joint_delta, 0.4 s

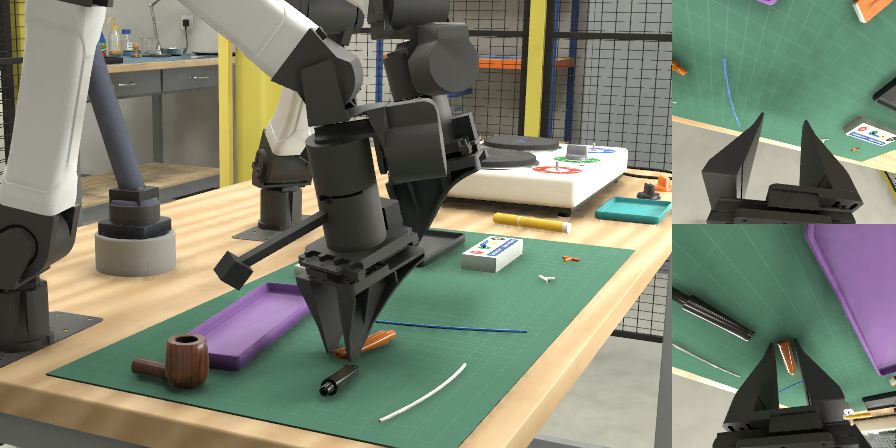R joints 15 12 116 43 78 -50, 368 -216 13, 11 24 -96, -91 42 0, 27. L joints 45 34 68 69 104 53, 369 -2 81, 28 7 -96, -15 99 2, 51. Camera 713 -1070 322, -37 91 -21, 92 38 1

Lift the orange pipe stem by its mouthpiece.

R500499502499499499486
